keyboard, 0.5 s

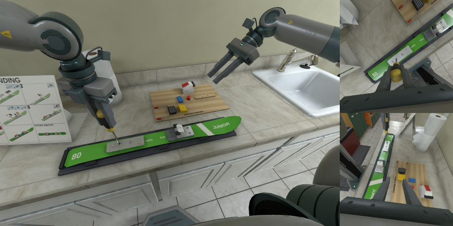R 195 295 504, -65 75 -15, -23 0 97, 44. L -214 331 275, -1 100 0, 97 1 -26, 29. Base. Head -14 46. Camera 524, 0 72 69, 100 0 0

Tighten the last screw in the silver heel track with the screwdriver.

L> a1 w1 e64 x29
